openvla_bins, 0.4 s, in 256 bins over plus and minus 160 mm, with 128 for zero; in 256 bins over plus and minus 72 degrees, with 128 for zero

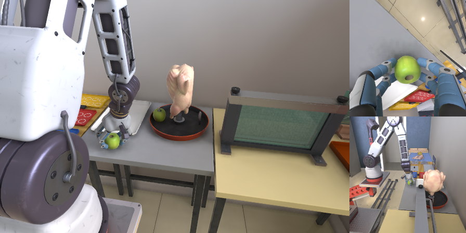R -237 89 739, -36 68 64, -80 14 -59, 41, tips 19 -29 146, 18 28 146, -18 30 146, -18 -30 146. Base. Camera 520, 3 -84 -55

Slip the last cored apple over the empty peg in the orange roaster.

133 100 113 130 128 129 53 128 128 128 128 128 128 128 128 128 128 128 128 128 128 128
